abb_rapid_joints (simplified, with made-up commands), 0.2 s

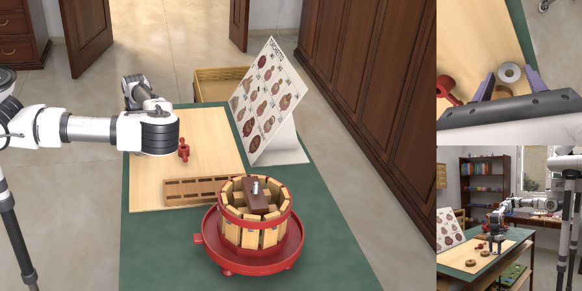R joints 10 88 -101 119 83 -81 25, 509 321 23, 0 0 -100, -100 7 0, 60. Torso joints 641. Base. Camera 679 -900 858, 5 83 -56, 100 -5 2
MoveAbsJ [9.6,88.1,-100.7,119.4,82.8,-81.4,24.6], v10, fine, tool0;
g_MoveTo 60.2;
Set_torso [640.7];
Set_base [0.0,0.0,0.0];

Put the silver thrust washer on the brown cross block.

MoveAbsJ [10.0,87.9,-100.6,119.5,82.8,-81.2,24.3], v10, fine, tool0;
g_MoveTo 20.2;
